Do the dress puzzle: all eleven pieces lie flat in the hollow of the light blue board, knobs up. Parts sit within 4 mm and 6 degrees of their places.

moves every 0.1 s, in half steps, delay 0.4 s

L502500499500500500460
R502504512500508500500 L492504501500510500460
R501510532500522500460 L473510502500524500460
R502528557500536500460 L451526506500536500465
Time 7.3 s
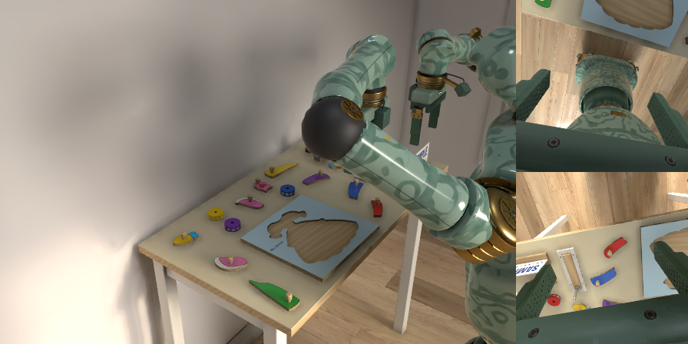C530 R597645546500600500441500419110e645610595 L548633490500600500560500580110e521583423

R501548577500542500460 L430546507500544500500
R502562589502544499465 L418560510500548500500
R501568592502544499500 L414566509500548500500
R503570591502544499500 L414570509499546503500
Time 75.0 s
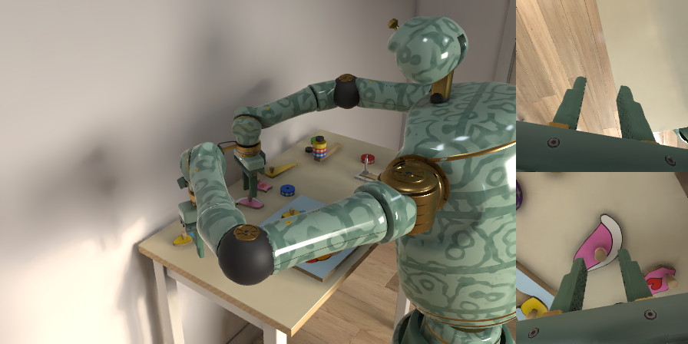C530 R485699570500600499460501592036e554631588 L466680479500600500591500541036e488629410

R504524494500500500491
R505530496
R502526499
R502516499
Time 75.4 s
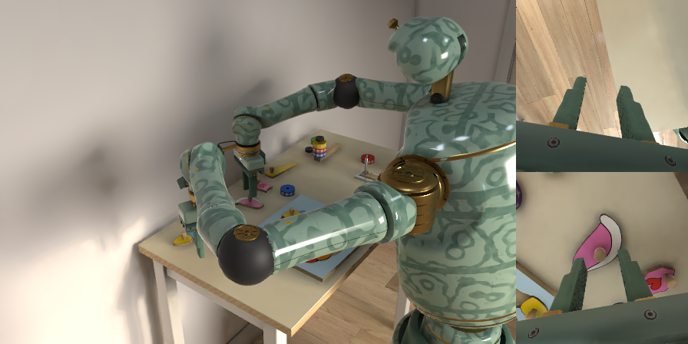C530 R485699570500600499460501592036e554631588 L466680479500600500591500541036e488629410

hold
hold
R500498500500500500473
hold
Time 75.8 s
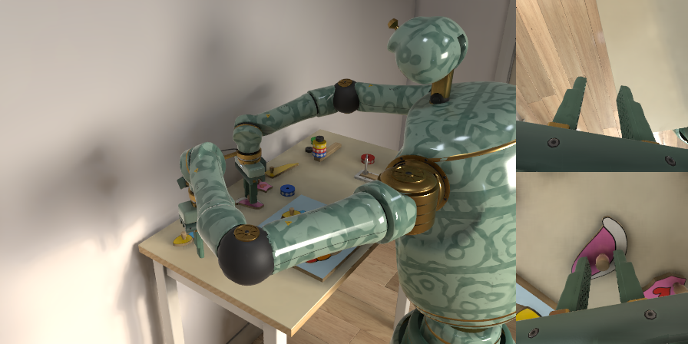C530 R485705570500600499460501592027e554635588 L466680479500600500591500541036e488629410

hold
hold
hold
hold
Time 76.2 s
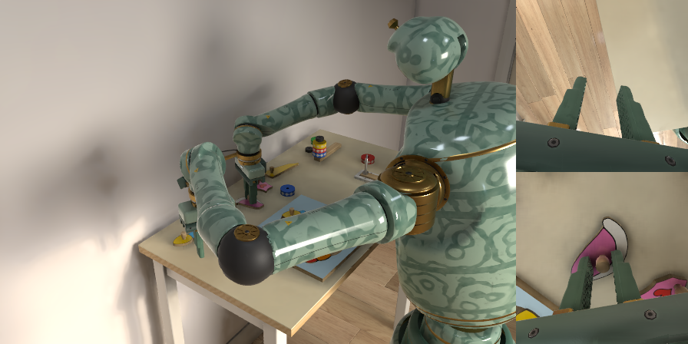C530 R485705570500600499460501592013e554635588 L466680479500600500591500541036e488629410

R502474499500500500506
R504452499500504500500
R512446491501528502500
R523460481501554502500
R534474472500572500500
R543482467498578501500
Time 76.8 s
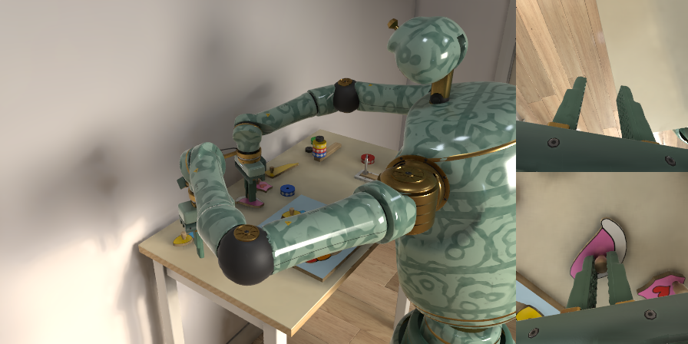C530 R485702569500600499460501592013e554634588 L466680479500600500591500541036e488629410

R548486462500580500500
R549488460500580500500
R550492457499580498500
R552494457497580499500
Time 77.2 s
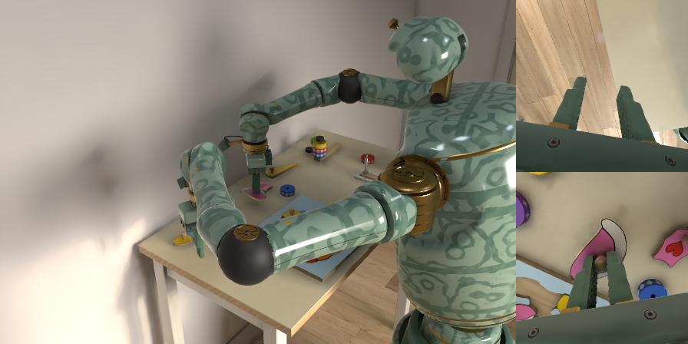C530 R489695566499600500492500600013e556629592 L466680479500600500591500541036e488629410

R552494457498580501500
R553494458500582500500
R553496458499582498500
R552498457497580499500
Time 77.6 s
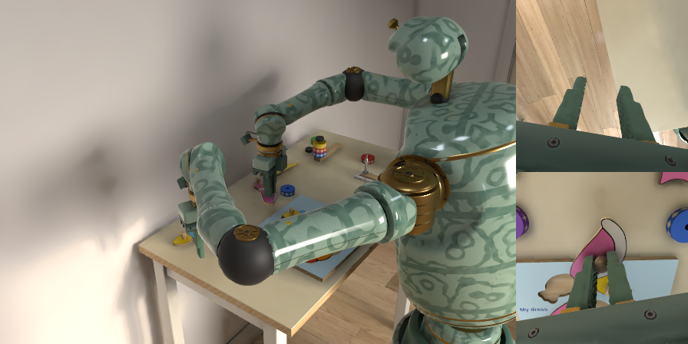C530 R499692558499600500547500588013e560629597 L466680479500600500591500541036e488629410

R552498457497580499500
R551500459499580498500
R549502460499580498500
R545506461497580499500
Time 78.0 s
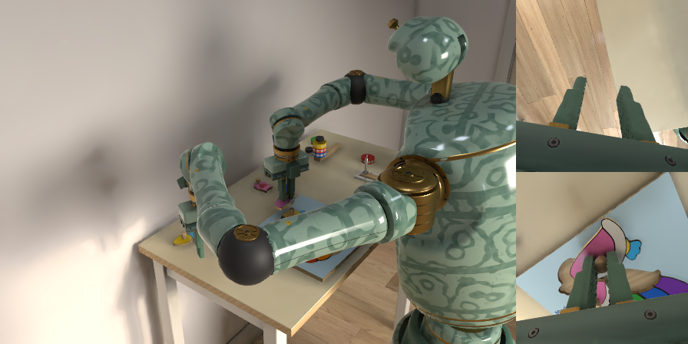C530 R512691548500600500591500541013e562633600 L466680479500600500591500541036e488629410

R537514469498574501500
R527524477500564500500
R517536487500538500500
R507542495500514500500
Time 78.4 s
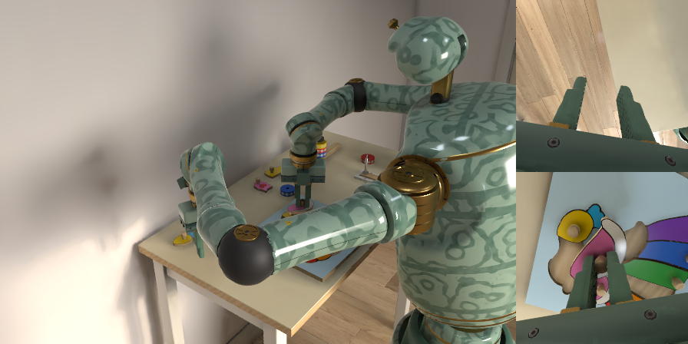C530 R522692540500600499599500485013e563639600 L466680479500600500591500541036e488629410

R502530499
hold
hold
hold
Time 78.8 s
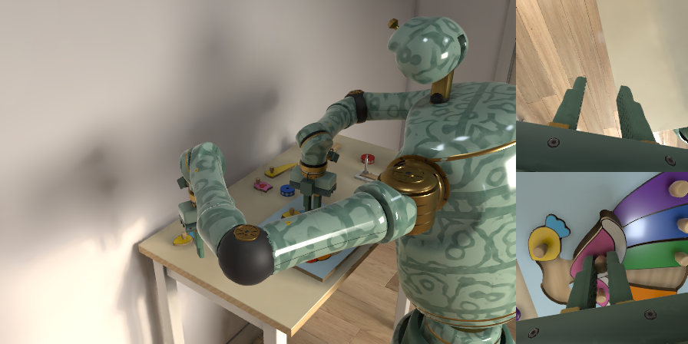C530 R527697536500600499587499451013e564647598 L466680479500600500591500541036e488629410

hold
R501500504
R500502504
R501502504
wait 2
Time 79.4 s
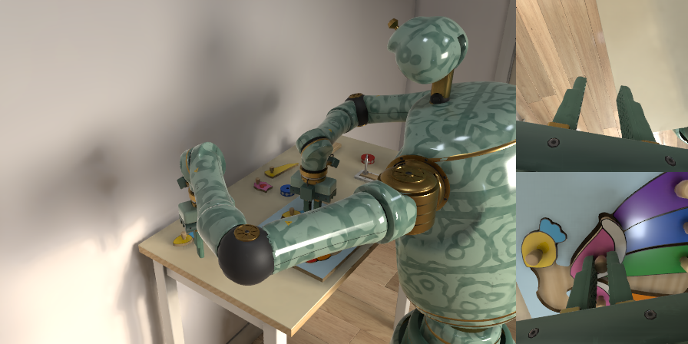C530 R527701536500600499587500450013e564649598 L466680479500600500591500541036e488629410

R500500500
hold
hold
hold
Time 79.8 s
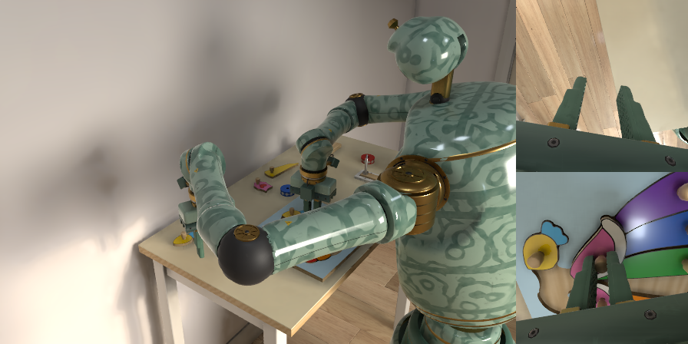C530 R527701537500600499587500450013e565649598 L466680479500600500591500541036e488629410

R502500499
R502506499
R502512499
R502512499
R502508499
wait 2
R503500501500500500511
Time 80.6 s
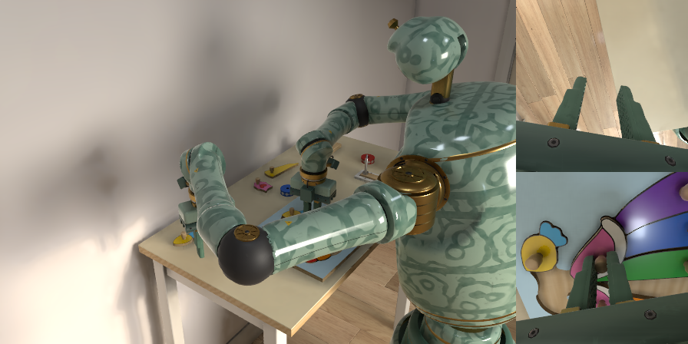C530 R527702537500600499587500450013e565650598 L466680479500600500591500541036e488629410

hold
hold
hold
R500494500 L499498503
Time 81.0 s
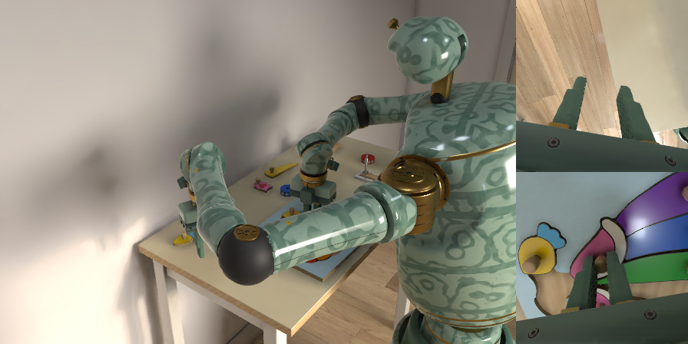C530 R527703537500600499587500450013e565651598 L466680479500600500591500541036e488629410

R500474500 L493496515
R500452506500500500511 L486494535
R507446540 L475502559
R511450579 L467512575
R514460604500502500500 L462522585
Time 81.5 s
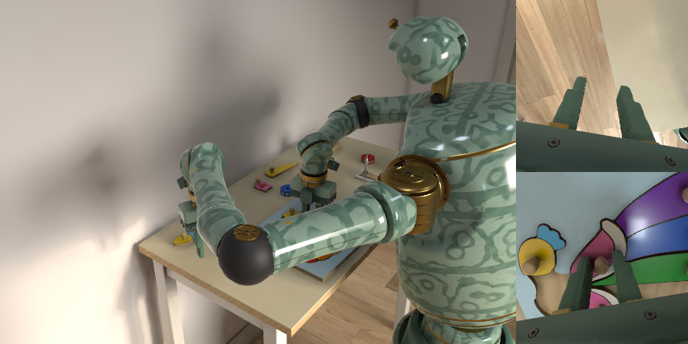C530 R527704537500600499587499450024e566651598 L466680479500600500591500541036e488629410

R516466609 L459526588
R517470611502502499500 L458530587
R518470613502502499500 L458532587
R516472614501504497500 L460534586
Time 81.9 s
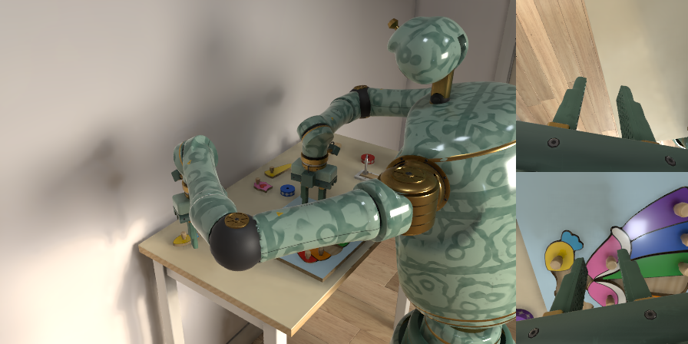C530 R528693545500600499587500450035e569644605 L460681490501600500591499541036e484629421

R516476614 L462536585
R518478613 L463538578
R518478615502502499500 L468540568
R518480615 L479536546
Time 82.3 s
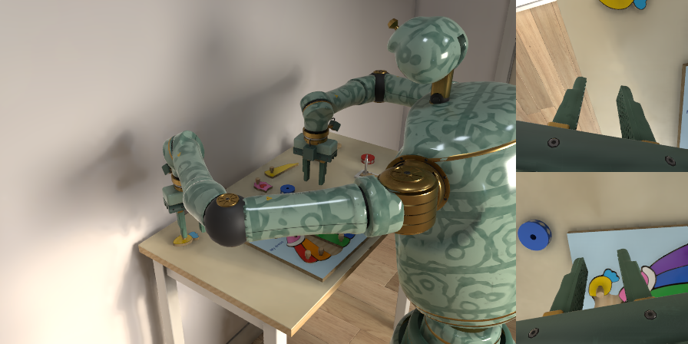C530 R531687568500600499586500449035e585638617 L452687508501600500591499541036e480633441

R518480613502502499500 L488532526
R517484607502502499500 L494520511
R515488601 L499508503
R514498580503502501500
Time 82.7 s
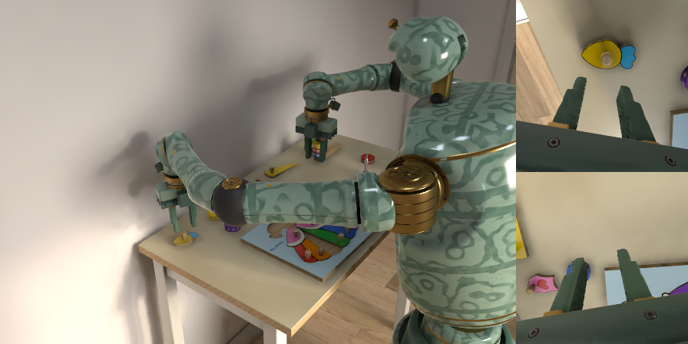C530 R534682592500600499585499448035e599632623 L444695524501600500591499541036e482637463

R509504557503502501500
R504506528
R501502508
hold
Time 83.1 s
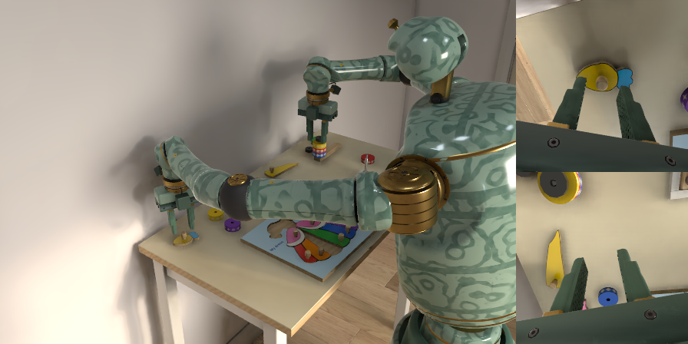C530 R537679612500600499585499447035e609629625 L442699528500600500591500541036e484640468

hold
hold
hold
R499498498
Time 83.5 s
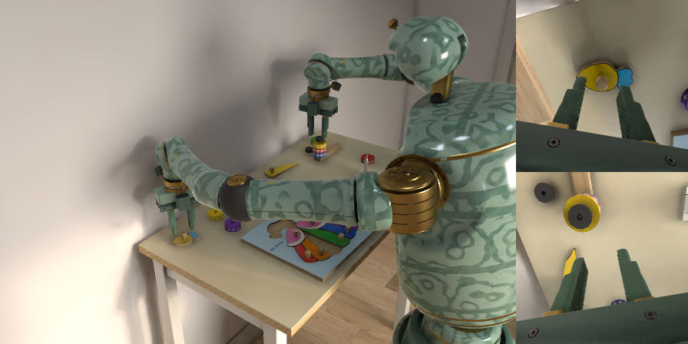C530 R539680622500600499584500446035e611629626 L442699528500600500591500541036e484640468

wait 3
L499510503
L498524505500502500491
L500530504
L501526502
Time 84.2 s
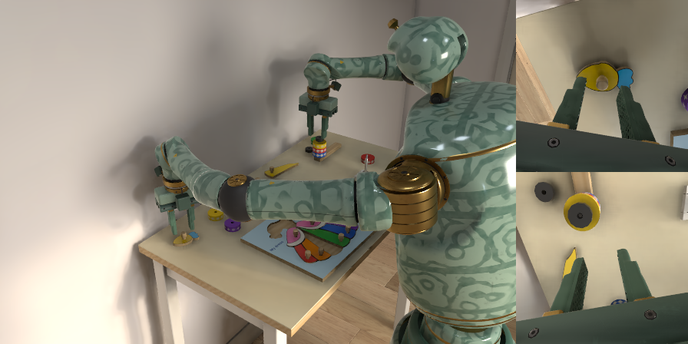C530 R538680622500600500584500446035e610629626 L442699528500600500591500541036e484640468

hold
L502504499
hold
L500500500500500500473
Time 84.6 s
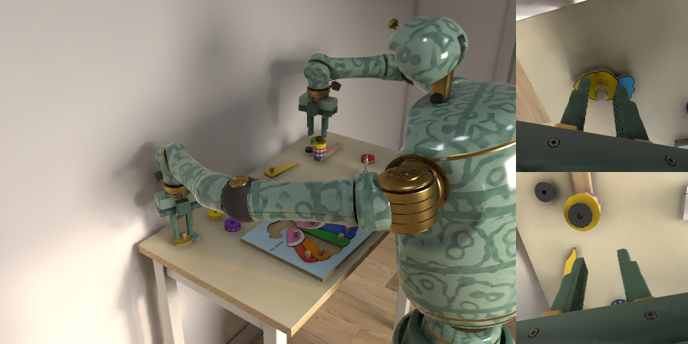C530 R538680622500600500584500446035e610629626 L442704529500600500592500540027e485642470

hold
hold
hold
hold
hold
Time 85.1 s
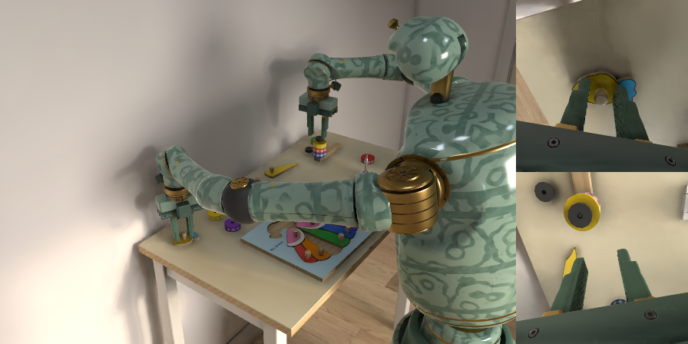C530 R538680622500600500584500446035e610629626 L442705529500600500591500540027e486643471

L500474500502500499506
L504452499502504499500
L517446500500524500500
L537456503500548500500
L558468506500564500500
L572480504499572498500e492496467
